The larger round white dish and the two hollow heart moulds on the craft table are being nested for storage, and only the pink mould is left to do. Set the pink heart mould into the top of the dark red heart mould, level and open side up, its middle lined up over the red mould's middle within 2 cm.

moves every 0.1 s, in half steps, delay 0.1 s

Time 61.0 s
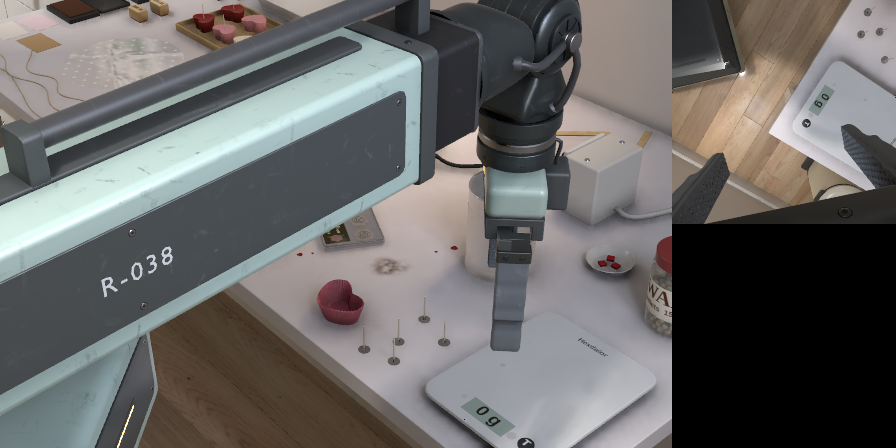C533 R535647439499600500510500600110e519580421

hold
R500500509503498495500
R501498525504496487500
R500496540506494479500
R498492553509492473500
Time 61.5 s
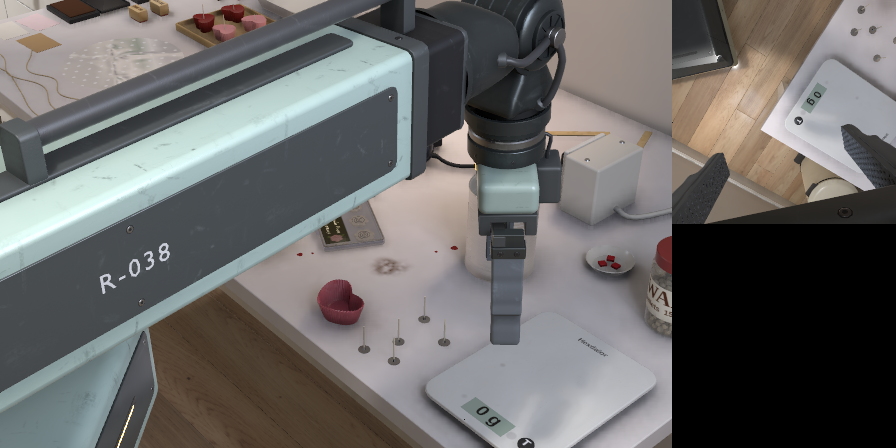C533 R535647443506600502508497600110e516580422

R492488561511492470500
R488482565512490468500
R482478572511488470500
R475474577509486469500
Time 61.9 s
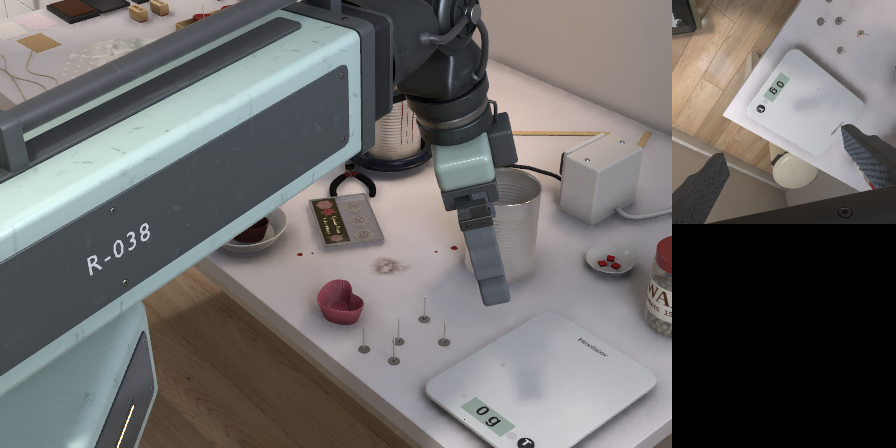C533 R533644456527596511499489599110e503580427

R464474581507486472500
R455476582504484478500
R447482583500484482500
R441486582498482486500
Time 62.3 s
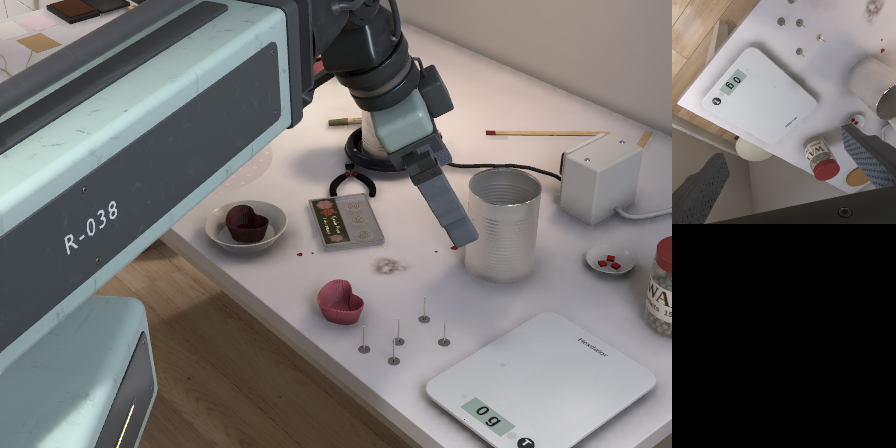C533 R525639473543588518486487598110e488580437

R440486580498482486500
R441482578498482486495
R440480580497482483500
R440478580498482481500
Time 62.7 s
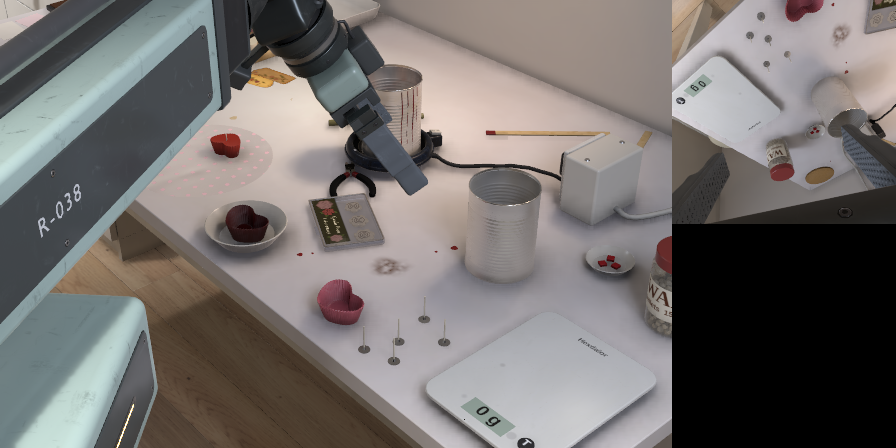C533 R512636491550584522472492596110e474580451

R446482573497484483500
R453486564497486487500
R463490548497490492500
R470494534498492495500
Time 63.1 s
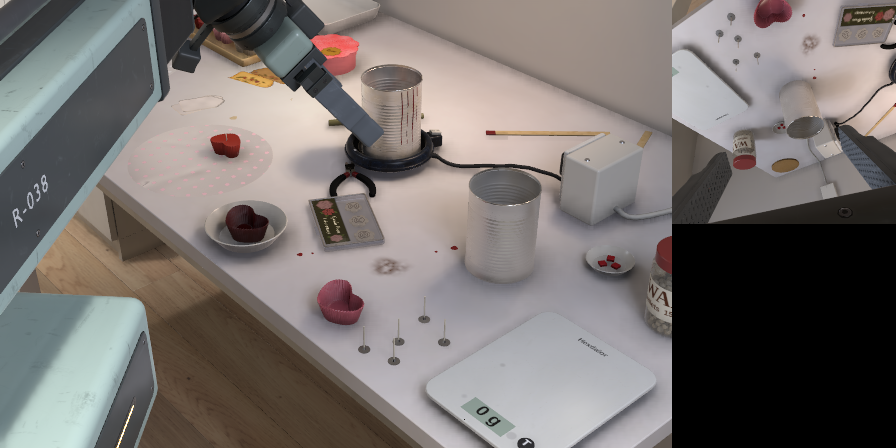C533 R501633506557578526461498592105e460580463

R481498520499494497500
R494500508498496499500
hold
hold
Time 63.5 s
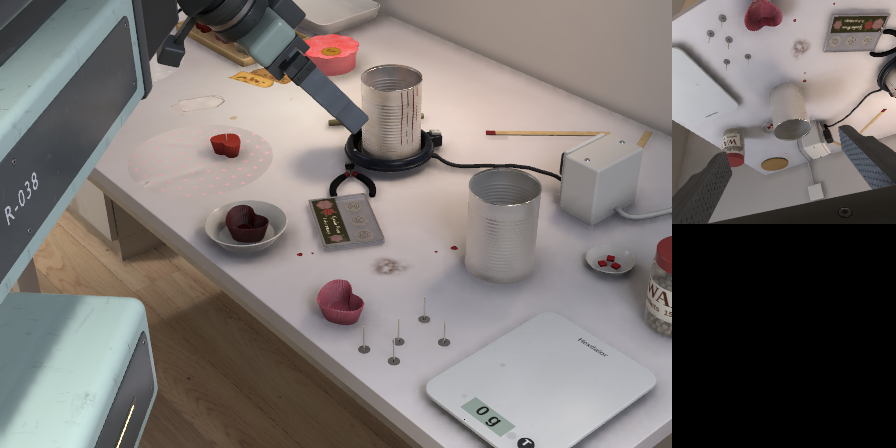C533 R497632509558577526458500591105e456580467

hold
R500502500
R500508500e500510500
R500520500e500520500
R500530500e500530500
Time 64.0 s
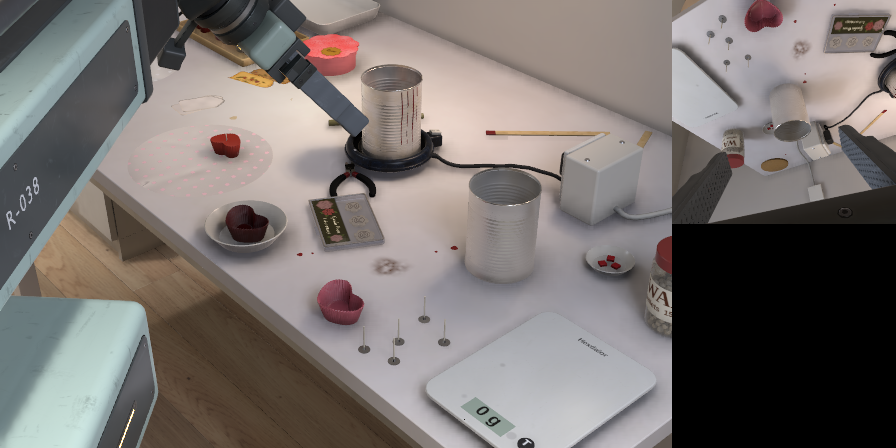C533 R497633509557577527458500591105e456581467

R500540500e502538501
R500548500e504544502
R500556500e505544503
R500556500e507544504
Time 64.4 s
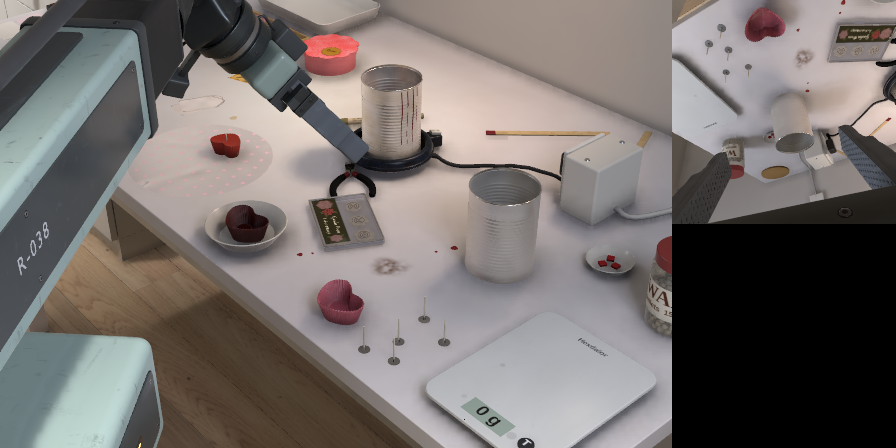C533 R497642509557578526458500591105e456589467

R500552500e504544502
R500550500e502544501
R500550500e502544501
R500550500e500544500
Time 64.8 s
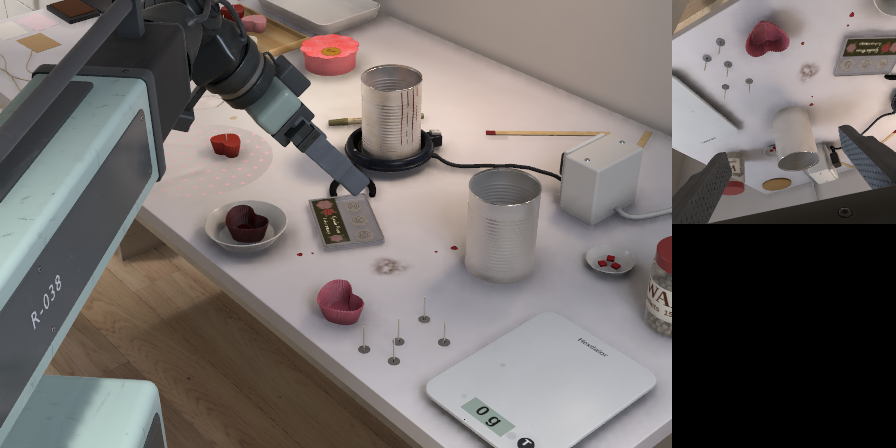C533 R497653509556578526458500591105e457599467

R500552500e502544501
R500552500e502544501
R500552500e502544501
R500550500e500544500
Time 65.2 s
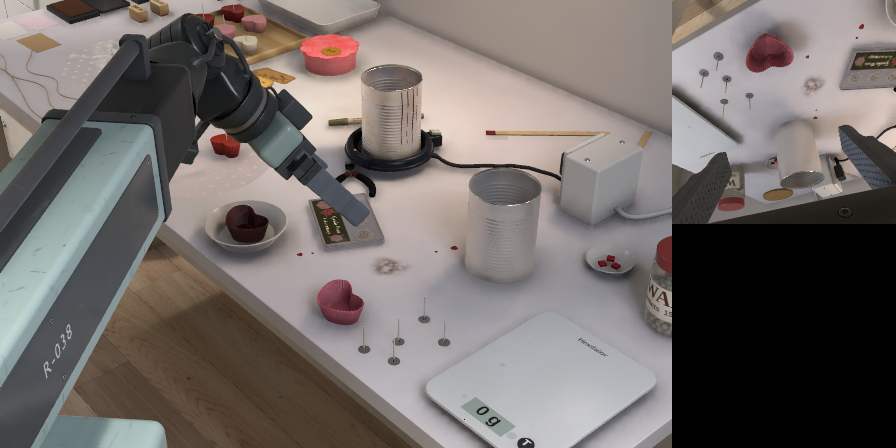C533 R497663509556579526458500591105e457609467

R500548500e500544500
R500550500e502544501
R500552500e502544501
R500552500e502544501
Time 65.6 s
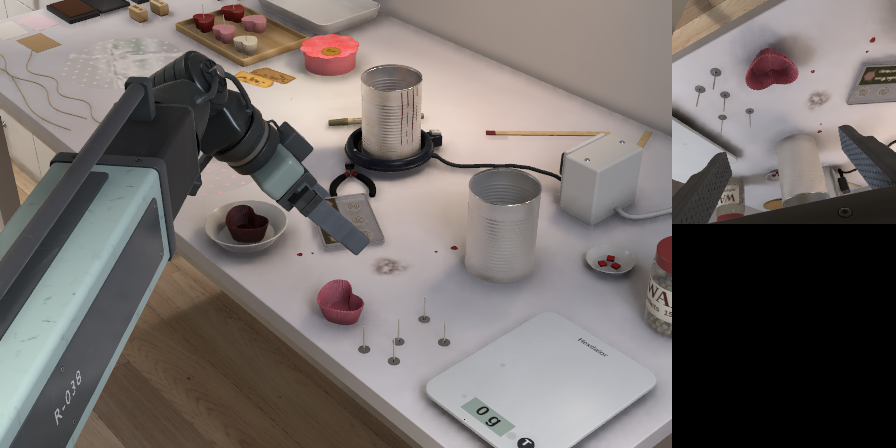C533 R497673509556578526458500591105e457619467

R500552500e502544501
R500550500e500544500
R500550500e500544500
R500548500e498544499
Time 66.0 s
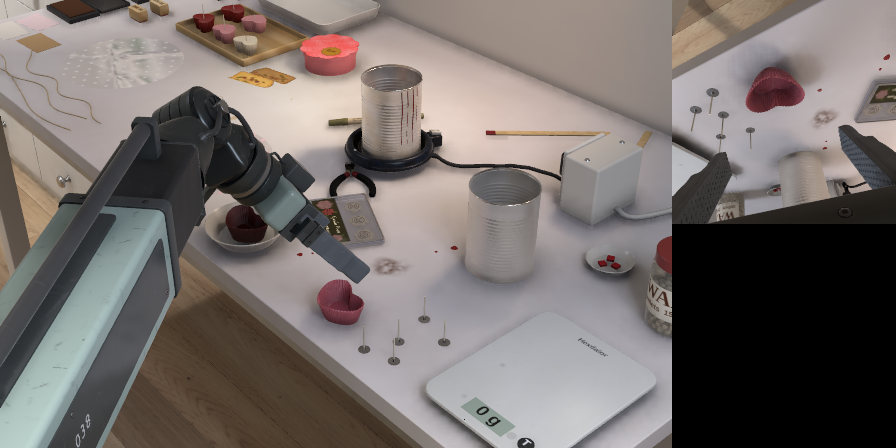C533 R497683509556579526458500591105e457629467

R500540500e496544496
R500528500e496534496
R500516500e498518499
R501504498
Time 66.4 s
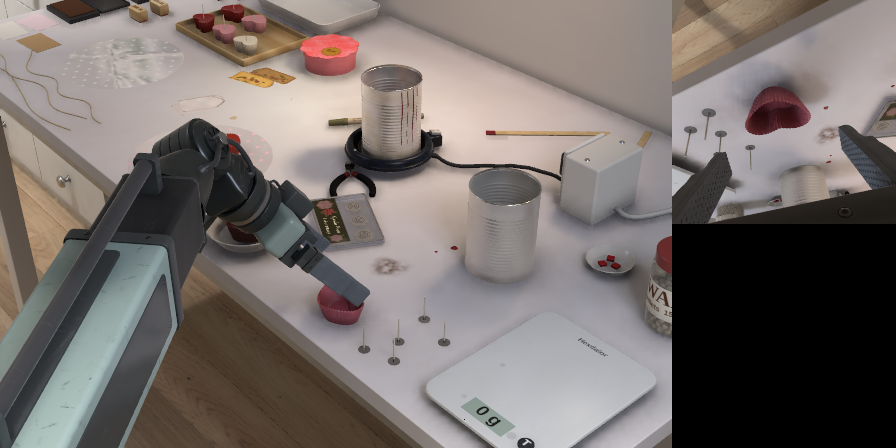C533 R497690509557577527458500591105e456638467

hold
hold
hold
R502514501497500510500
R505528503493502519500
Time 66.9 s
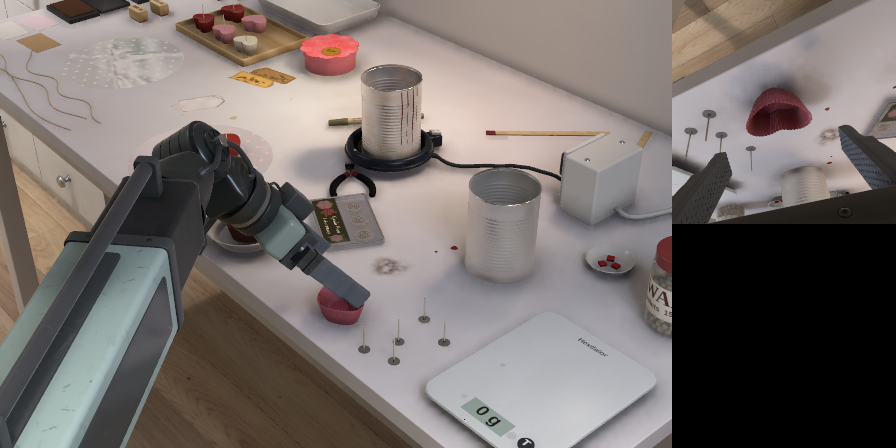C533 R497691509558577527458500591105e456639467

R505534503488502523500
R504534502488500525500
R504526502491500522500
R502518501495500515460
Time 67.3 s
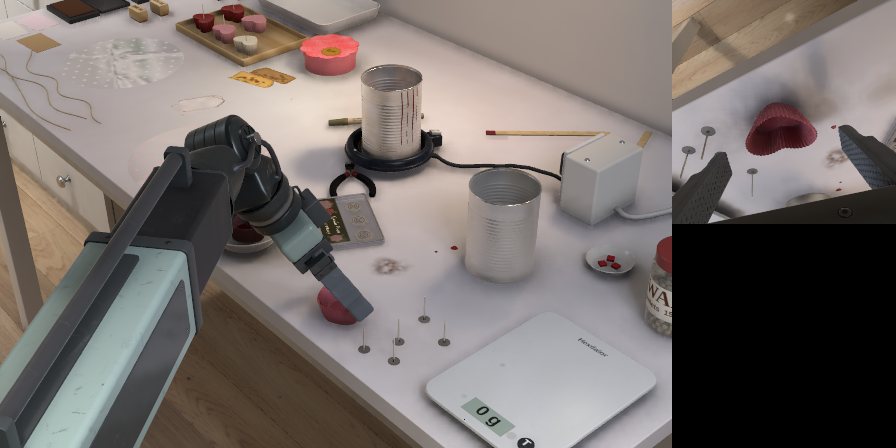C533 R498697510545587520459500591105e464639472

R500508500496500507460
R500504500498500504460
hold
hold
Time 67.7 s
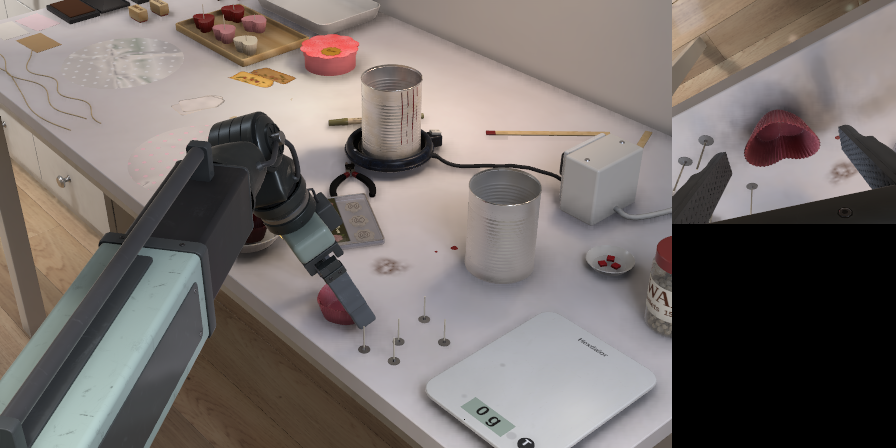C533 R499700510538591518459500591105e468639474

R500500500500500500488
R500500500
hold
hold
R500494500500500500490
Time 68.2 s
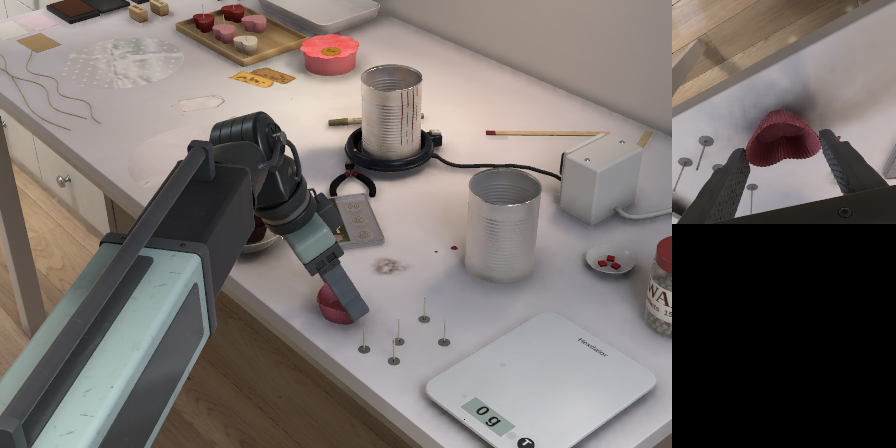C533 R499700510538591518459500591069e468639474

R500482500e500482500
R500466500e498468499
R500452500e496458498
R500446500e495456497
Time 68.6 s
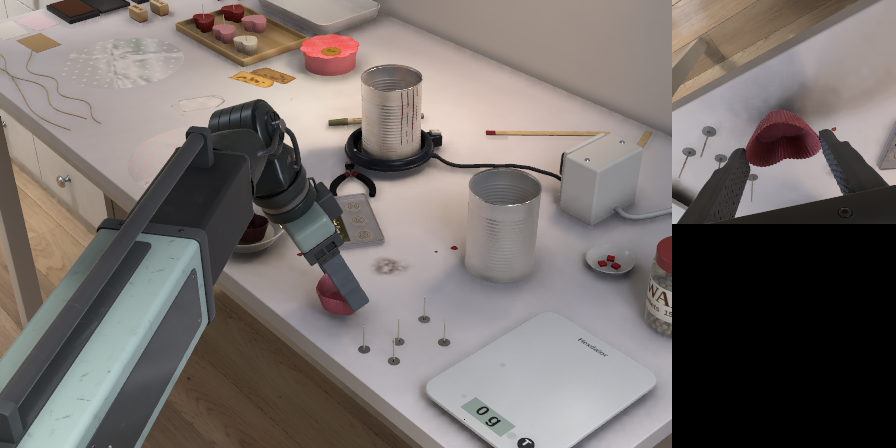C533 R499695510538591518459500591069e468635474

R500448500e496456498
R500456500e502456501
R500472500e504470502
hold
